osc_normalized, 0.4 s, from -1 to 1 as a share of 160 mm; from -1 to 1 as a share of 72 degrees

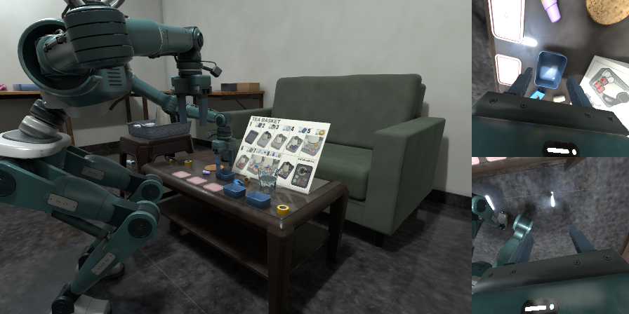R 359 -239 722, 1 0 -100, 63 -78 0, 70. L 510 145 465, 0 0 -100, 83 56 0, 68. Base. Camera 322 -985 817, 20 94 -26, 98 -21 -1

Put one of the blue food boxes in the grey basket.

[0.000, 0.000, 0.000, 0.000, 0.000, 0.000, -0.27, 0.002, -0.016, -0.182, 0.000, 0.001, -0.005, -0.23, 0.000, 0.000, 0.000]
